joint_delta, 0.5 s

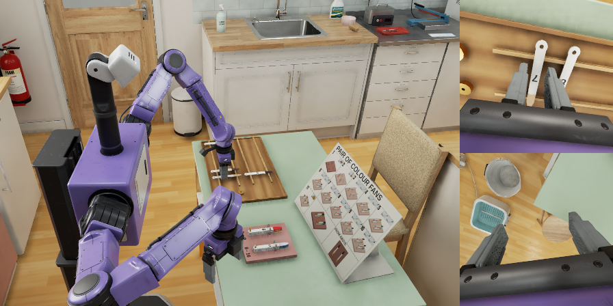R joints 152 78 48 125 -27 -123 129, 383 -317 1052, 0 0 -100, 68 74 0, 94. L joints 152 41 -8 122 -51 -41 46, 392 370 834, 0 0 -100, -14 99 0, 28. Torso joints 715. Base. Camera 372 -1056 1910, 3 83 -56, 100 -3 1

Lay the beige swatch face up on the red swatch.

L488498501497492512503500 B500500500
